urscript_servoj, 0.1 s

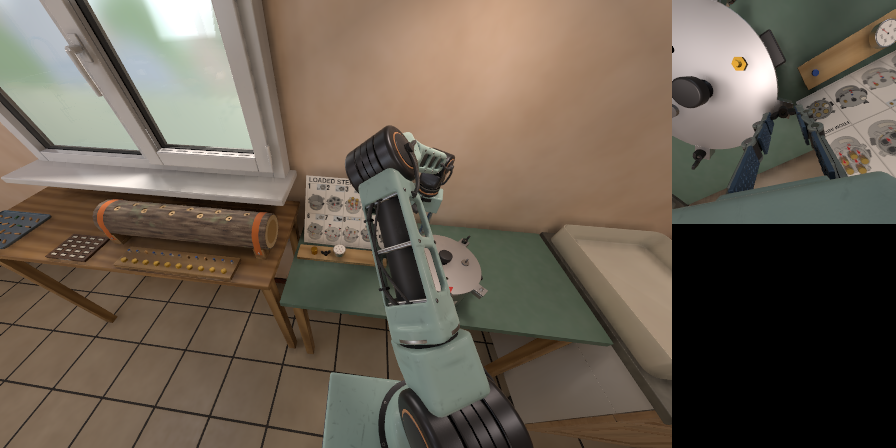R joints -24 58 -54 84 50 64 155, 595 -81 189, 0 1 -100, 27 96 0, 40. Torso joints 439. Base. Camera 1 143 797, 70 7 -71, 11 -99 0
servoj([-0.4217, 1.0170, -0.9406, 1.4720, 0.8788, 1.1118, 2.7140])
rq_move(181)
set_torso([0.439])
set_base([0.000, 0.000, 0.0000])

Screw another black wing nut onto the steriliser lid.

servoj([-0.4210, 1.0232, -0.9406, 1.4633, 0.8772, 1.1207, 2.7214])
rq_move(199)
set_base([0.000, 0.000, 0.0001])
